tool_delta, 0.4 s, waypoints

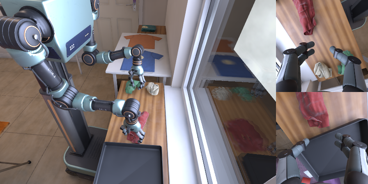R -22 741 479, 1 100 6, 91 1 -41, 69, tips 0 -44 145, 12 43 147, -12 43 147. L -2 664 815, -2 97 -24, -80 13 59, 40, tips 0 29 145, 12 -28 146, -12 -28 147. Base. Camera 846, 1 66 75, 100 -1 0

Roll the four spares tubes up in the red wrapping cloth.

R507498499500499500501t500500500i500500500m500500500 L493504499500501500501t500500500i500500500m500500500 B490579566
